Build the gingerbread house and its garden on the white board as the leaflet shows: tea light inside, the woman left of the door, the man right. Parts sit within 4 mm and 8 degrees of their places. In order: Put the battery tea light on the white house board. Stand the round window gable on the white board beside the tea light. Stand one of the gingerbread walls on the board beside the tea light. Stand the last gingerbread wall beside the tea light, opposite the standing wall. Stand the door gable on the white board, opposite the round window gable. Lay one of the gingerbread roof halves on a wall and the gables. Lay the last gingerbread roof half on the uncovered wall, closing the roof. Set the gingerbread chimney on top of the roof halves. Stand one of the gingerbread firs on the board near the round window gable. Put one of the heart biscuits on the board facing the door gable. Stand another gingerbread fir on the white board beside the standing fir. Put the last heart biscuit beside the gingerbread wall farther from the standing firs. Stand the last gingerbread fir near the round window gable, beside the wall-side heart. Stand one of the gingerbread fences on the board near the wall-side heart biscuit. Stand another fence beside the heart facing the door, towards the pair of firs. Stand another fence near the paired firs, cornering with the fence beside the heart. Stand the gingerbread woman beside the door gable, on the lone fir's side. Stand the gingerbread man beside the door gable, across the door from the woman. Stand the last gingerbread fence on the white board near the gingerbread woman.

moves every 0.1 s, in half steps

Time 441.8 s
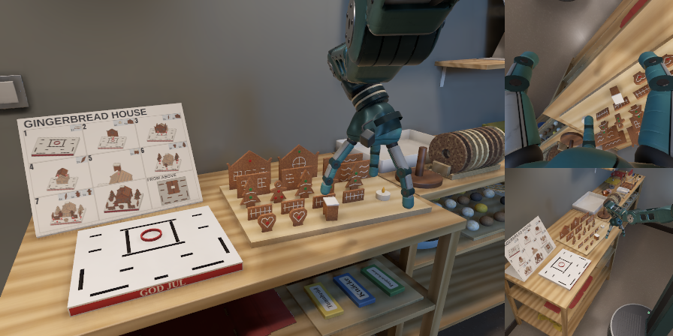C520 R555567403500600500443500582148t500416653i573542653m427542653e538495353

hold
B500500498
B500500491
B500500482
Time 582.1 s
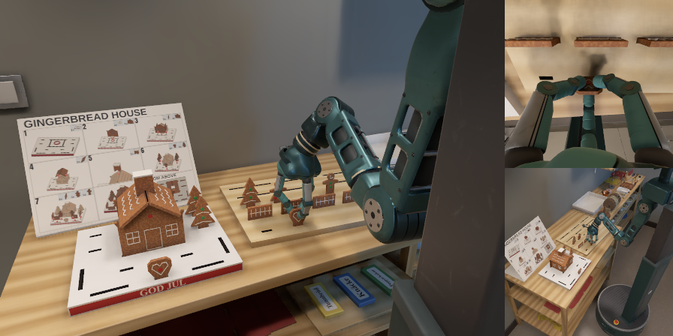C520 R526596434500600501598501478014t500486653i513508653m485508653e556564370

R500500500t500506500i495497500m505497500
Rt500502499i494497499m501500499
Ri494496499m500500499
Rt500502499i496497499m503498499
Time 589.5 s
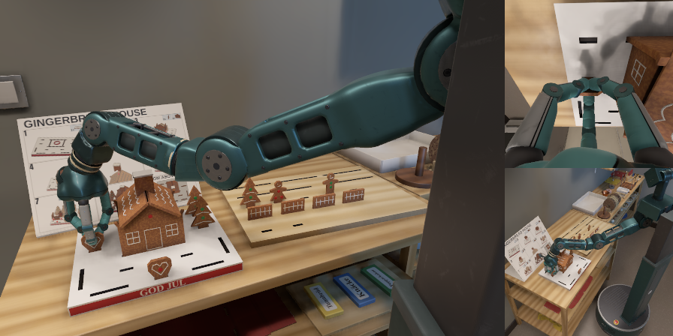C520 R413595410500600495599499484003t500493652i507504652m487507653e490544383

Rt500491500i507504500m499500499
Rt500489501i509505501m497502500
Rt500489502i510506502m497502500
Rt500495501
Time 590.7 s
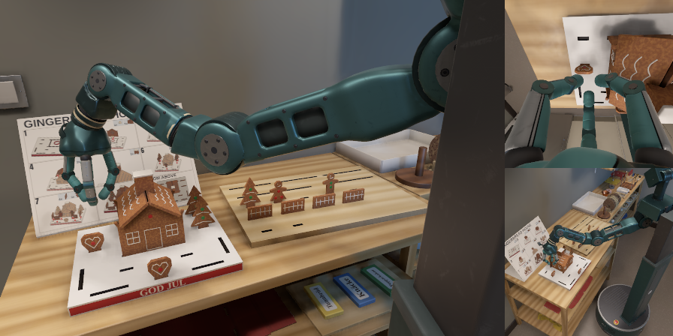C520 R416572416497600492598502482021t500482653i517510652m484509653e490539387

R563418574490506506500
R574430579491506508500
R584442579491504508500
R590452578493504507500
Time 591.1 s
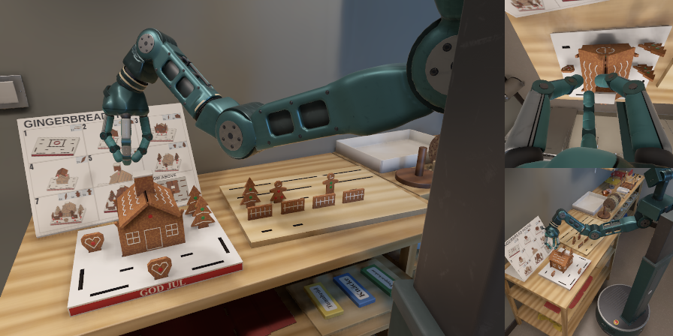C520 R432557433490598486597507478021t500482653i517510652m484509653e497537400

R598464575495504508500
R604476571496502509500
R610494565498502511500
R613510558498502511500
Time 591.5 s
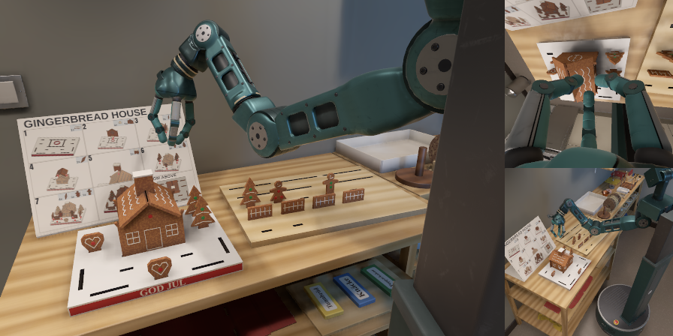C520 R454554448482597484596514475021t500482653i517510652m484509653e511541412

R612530550499500510500
R611542543502500511500
R610556535504500510500
R609562526504500510500
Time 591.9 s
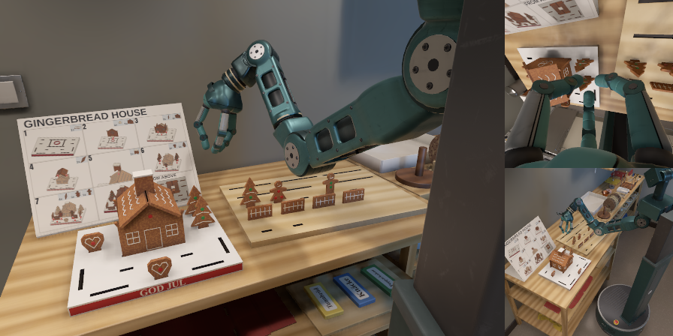C520 R478563457474596486594522476021t500482653i517510652m484509653e529553415

R607568515506500510500
R600568508506500510500
R572556502504500507500
R540540500502500503500
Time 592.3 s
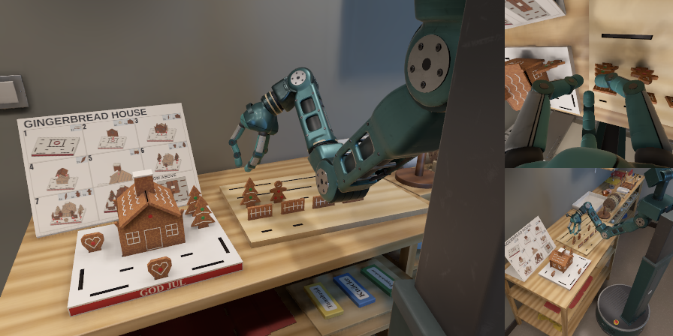C520 R496576459467594490593530476021t500482653i517510652m484509653e544566410

R516522499
hold
R500500500
hold
R500502500t500497500i502501500m498501500
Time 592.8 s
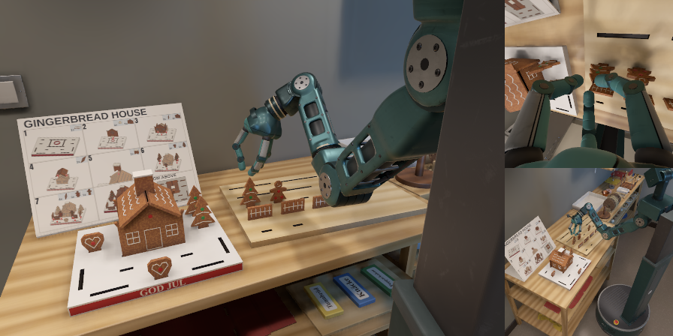C520 R497578459467594490593530476021t500482653i517510652m484509653e546568409

R500520500m497502500
R500540500
R500552500
R500552500
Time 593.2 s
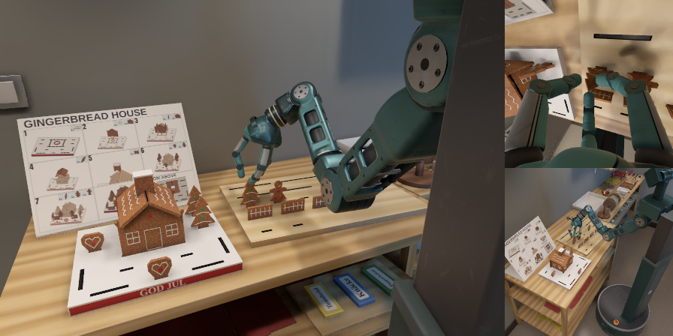C520 R497585459467594490593530476026t500479653i518511652m481511653e546571406

R500550500
R500542500
R502526499
R500508500
